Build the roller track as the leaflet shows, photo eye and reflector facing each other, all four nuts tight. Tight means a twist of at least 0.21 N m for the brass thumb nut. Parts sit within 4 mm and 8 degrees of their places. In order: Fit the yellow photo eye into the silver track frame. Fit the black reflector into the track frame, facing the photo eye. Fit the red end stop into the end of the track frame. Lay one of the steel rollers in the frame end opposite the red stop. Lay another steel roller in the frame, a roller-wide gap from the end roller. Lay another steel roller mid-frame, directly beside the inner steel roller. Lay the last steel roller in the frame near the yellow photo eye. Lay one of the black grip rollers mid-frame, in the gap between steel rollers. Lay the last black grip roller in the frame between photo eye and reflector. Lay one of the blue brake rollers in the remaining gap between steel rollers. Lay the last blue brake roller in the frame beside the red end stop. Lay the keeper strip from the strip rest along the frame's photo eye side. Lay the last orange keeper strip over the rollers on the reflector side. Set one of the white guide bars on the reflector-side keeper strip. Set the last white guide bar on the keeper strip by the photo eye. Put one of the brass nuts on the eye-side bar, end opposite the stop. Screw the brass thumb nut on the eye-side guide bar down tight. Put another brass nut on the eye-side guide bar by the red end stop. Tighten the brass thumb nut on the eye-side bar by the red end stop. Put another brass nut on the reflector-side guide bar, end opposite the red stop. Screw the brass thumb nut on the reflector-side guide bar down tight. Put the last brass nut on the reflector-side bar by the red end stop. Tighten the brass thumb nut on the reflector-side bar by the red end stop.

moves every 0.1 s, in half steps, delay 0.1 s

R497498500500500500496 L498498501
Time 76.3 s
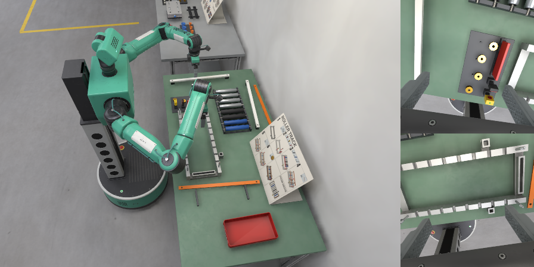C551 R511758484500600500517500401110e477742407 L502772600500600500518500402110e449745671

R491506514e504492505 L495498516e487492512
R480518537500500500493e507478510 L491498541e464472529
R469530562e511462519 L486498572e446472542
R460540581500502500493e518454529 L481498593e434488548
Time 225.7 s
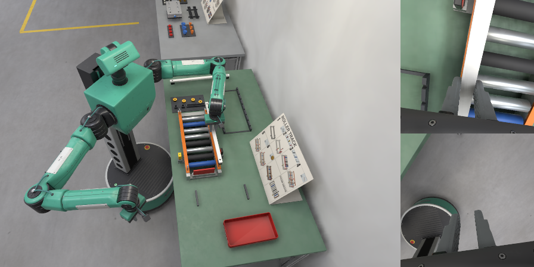C551 R439786360500600500448500415022e348747367 L532802497499600499401499484019e538754590

L500542503
L500540503e499514498
L500534500e500512493
L500520500e500506500
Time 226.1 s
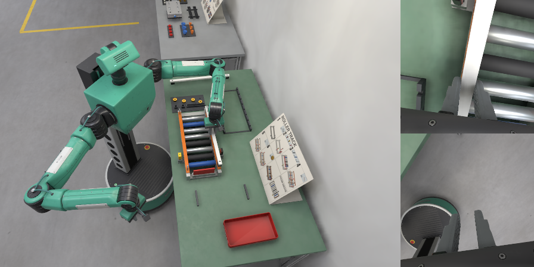C551 R439786360500600500448500415022e348747367 L532809497499600500401499484019e538757590

L498510501
hold
hold
L500500503497500500514
L498500501497500500513
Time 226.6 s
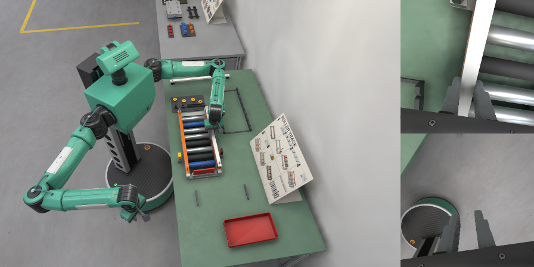C551 R439786360500600500448500415022e348746367 L532811497500600501401500484019e538758590

hold
hold
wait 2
L500490503
L500476503
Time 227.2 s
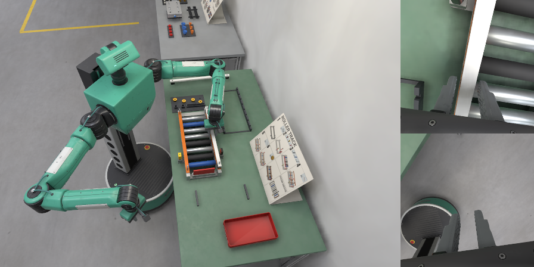C551 R439786360500600500448500415022e348747367 L532812497500600500401500484032e538758590

L500458503500500500500
L500442503
L500438503
L500448503503500500500
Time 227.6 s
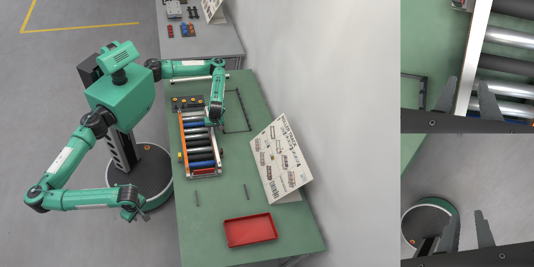C551 R439786360500600500448500415022e348746367 L532804497499600500401499484032e538755590

L500468503
L500484503500500500500
hold
hold
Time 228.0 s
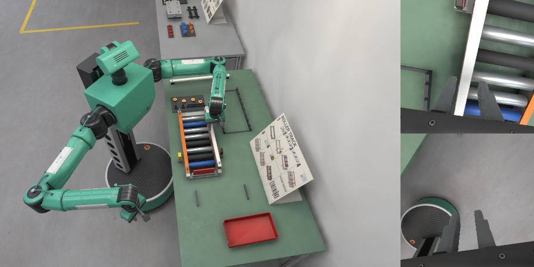C551 R439786360500600500448500415022e348746367 L532797497499600501401499484032e538751589

hold
B500498503
B501491511
B503481524
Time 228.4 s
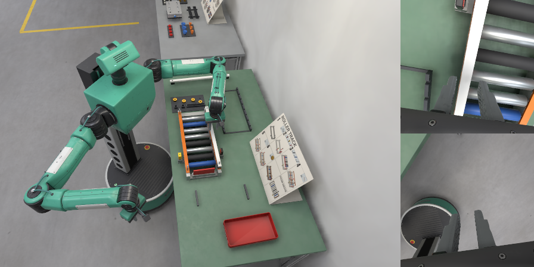C551 R439786360500600500448500415022e348746367 L532796497499600500401499484032e538751589

B505470537
B506461548
B508453558
B510447567
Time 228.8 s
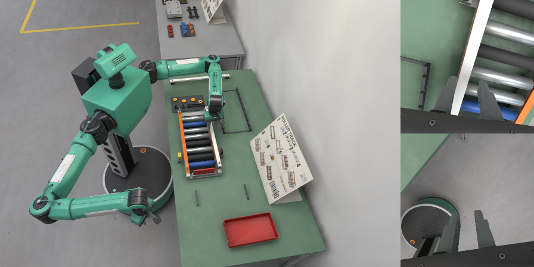C551 R451786355500600500457500410022e360746353 L531797501499600500403499475032e527752592

B511442574
L500500500 B512439578
B512437580
B512437580
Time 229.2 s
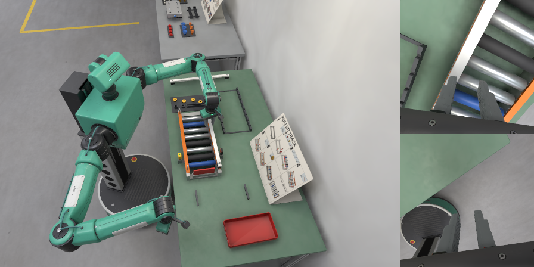C551 R478786348500600500476500403022e389746327 L526796506499600500411499455032e503752596

B512439577
B511443573
B510448566
B508455558
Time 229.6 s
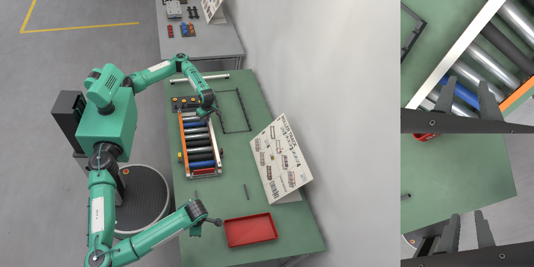C551 R512786346500600500501500400022e435746303 L519797512499600500424500435032e472752593

B506463547
B504472535
B503482522
B501492510
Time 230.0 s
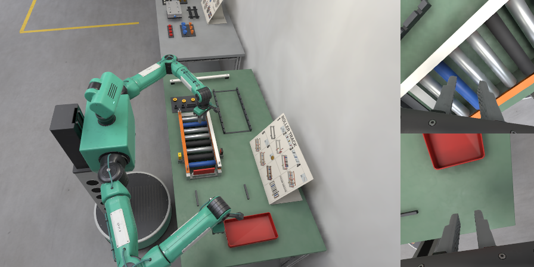C551 R527786349500600500512500401022e452746297 L515797514499600500433499426032e462752590

hold
hold
hold
hold
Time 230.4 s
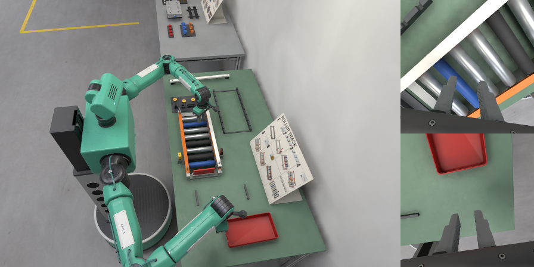C551 R529785350500600500514500401022e455746297 L514796515499600500434499425032e460752589

hold
hold
hold
L487502529500494500500
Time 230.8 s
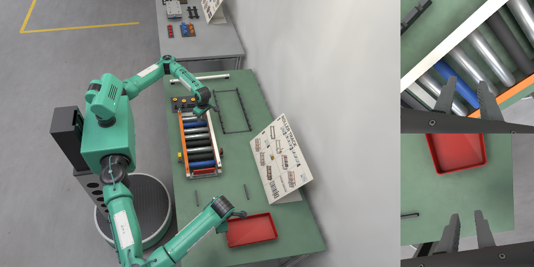C551 R530786349500600500514500401022e455746297 L514797514499600500434499425032e460752589

L475506558500488500504
L464510583499482498500
L457512598499480498500
L455512604500478500500
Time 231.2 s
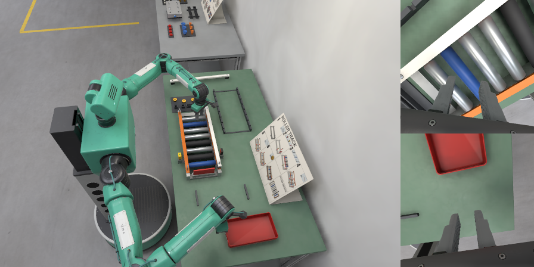C551 R530786349500600500514500401022e455746297 L509798527500600500441500419036e446753599

L455512604500478500500
L456514603500478500500e403492543
L456512603500478500503
L456512603501478502500
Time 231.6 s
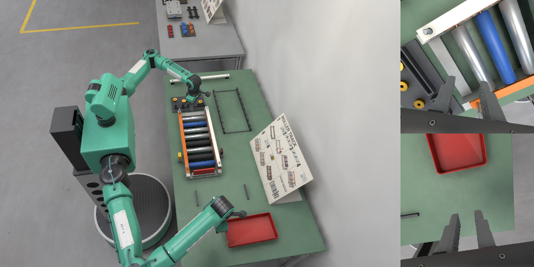C551 R529786349500600500514500401022e455747297 L501801546500600499453499412036e430753606

L456512603501478502497
L456514603500478500500
L456512603500476500500
L456512603502476499500e417488508
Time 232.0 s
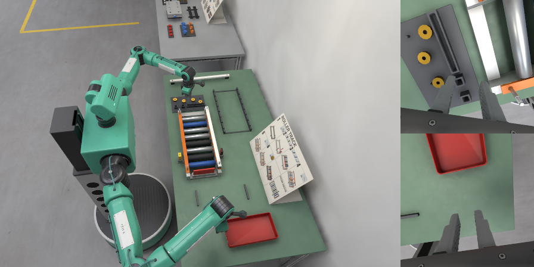C551 R529786350500600500514500401022e455747297 L492804567500600499468499405036e410752611

L456512603502478499500
L455514602500478500500
L455514602500478500505
L456512603500478500500
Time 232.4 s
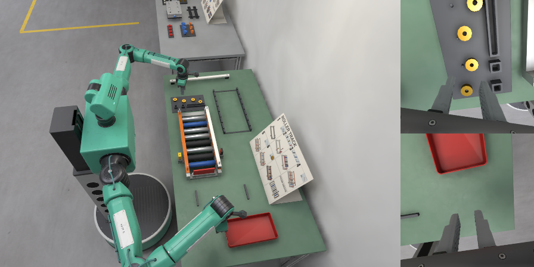C551 R529786350500600500514500401022e455747297 L483807589500600499484499401036e393750612

L456512603502478499500
L456512603502478499500
L455512602501478502500
L457512601500478500500
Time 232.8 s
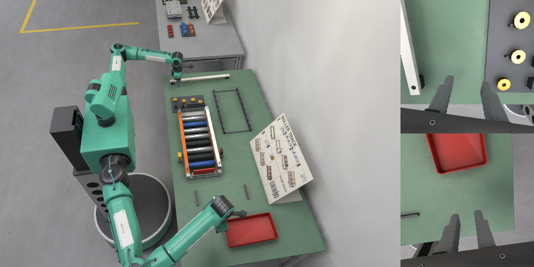C551 R529786350500600500514500401022e455747297 L473810610501600500500500400041e380748611

L459512597500478500503
L464510580502482499500
L473506559502486499497
L485502531
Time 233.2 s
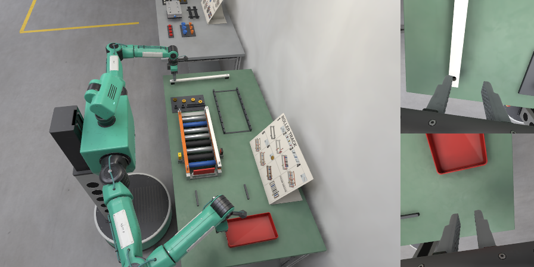C551 R529786350500600500514500401022e455747297 L465812630501600499515499401044e374747610

L495498511
hold
L499498498
hold
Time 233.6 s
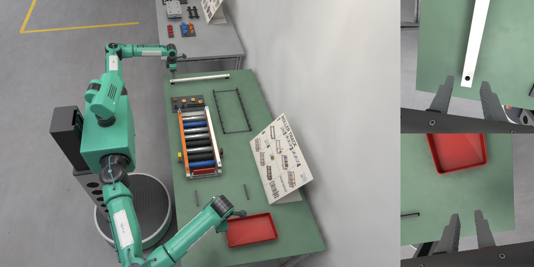C551 R529786350500600500514500401022e455747297 L463813634501600500518500402040e374747610

hold
hold
hold
L499496496
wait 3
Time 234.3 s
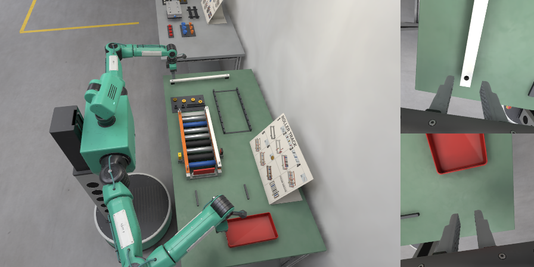C551 R529786350500600500514500401022e455747297 L463813634501600500518500402040e374747610

L528500504
L561502510
L594506514
L606506517501500502500
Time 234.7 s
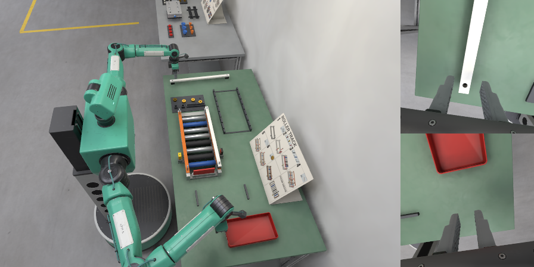C551 R529786350500600500514500401022e455747297 L472813635501600500518499402040e385750612

L613504517e622518505
L615502518
L616500520
L611508516
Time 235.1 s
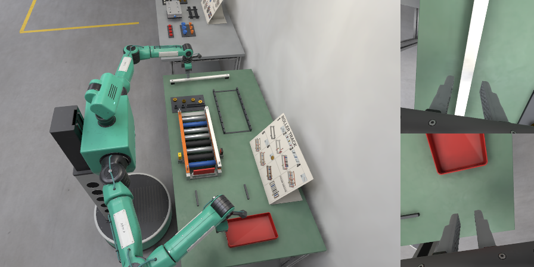C551 R530786350500600500514500401022e455747297 L492814639500600499518499402040e404752612

L594526514502498499500
L567542511
L532546507
L508538501
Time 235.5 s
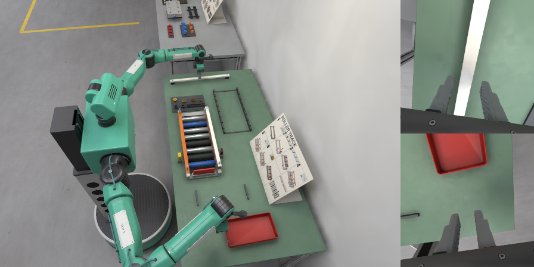C551 R530786350500600500514500401022e455747297 L512820642500600499519499402040e426757607

L498520501
hold
hold
L497498500500500500460
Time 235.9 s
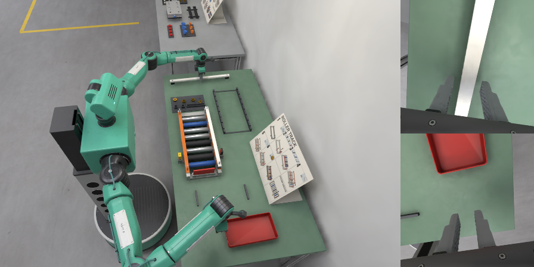C551 R529786350500600500514500401022e455747297 L513825643500600500519500402040e428759606

hold
hold
hold
hold
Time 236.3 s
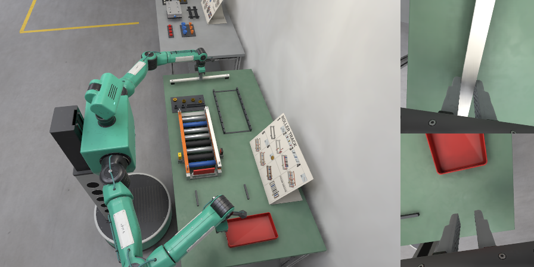C551 R529786350500600500514500401022e455747297 L513825643500600500519500402019e428759606

hold
L499478498
L499456498
L498430497e500470503
L497414492500502500500
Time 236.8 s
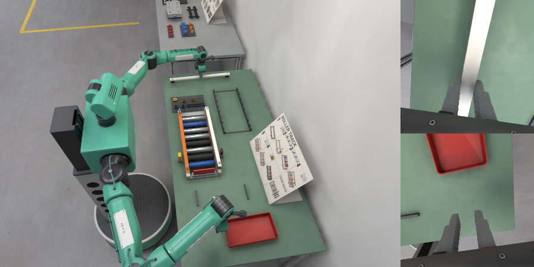C551 R530786350500600500514500401022e455747297 L513820643500600500519500402019e428758607

L493406473500508500500
L491410450500516500500
L486428423500524500500
L482452404500530500500
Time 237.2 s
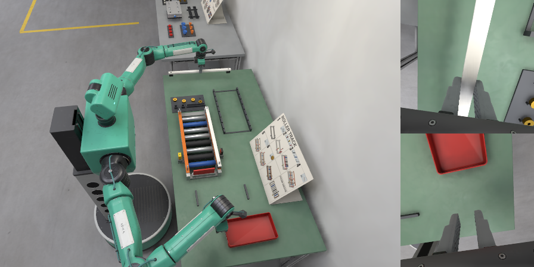C551 R529786350500600500514500401022e455747297 L512802636500600500511500401019e424751608

L481476392500532500500
L481488388497534500500
L481494388498534501500e486494505
L481492388498534501500
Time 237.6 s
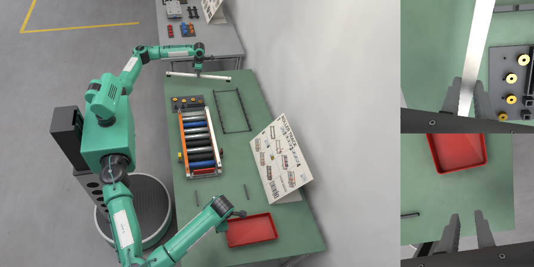C551 R529786350500600500514500401022e455747297 L509797611500600500484500401019e416750610

L481492385498534501500
L481494385498534501500
L482492387500534500500
L482492387499534498500
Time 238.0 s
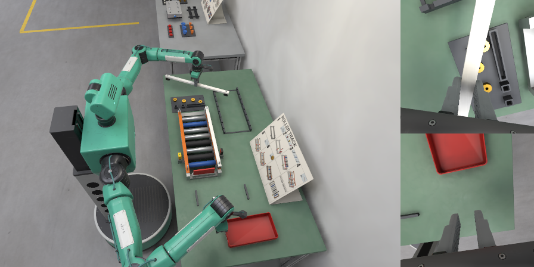C551 R529786350500600500514500401022e455746297 L506796591500600500464500407019e415750610

L479494386497534500500
L479494386498536501500e534496493
L481492385498536501500e542494489
L482492387500534500500e548494488
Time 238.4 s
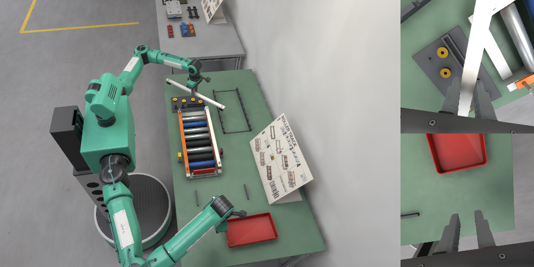C551 R529786350500600500514500401022e455746297 L503795567500600500442500419019e419750610

L481492388500534500500
L479492389498534501500
L479492389498534501500
L482494390498534501500
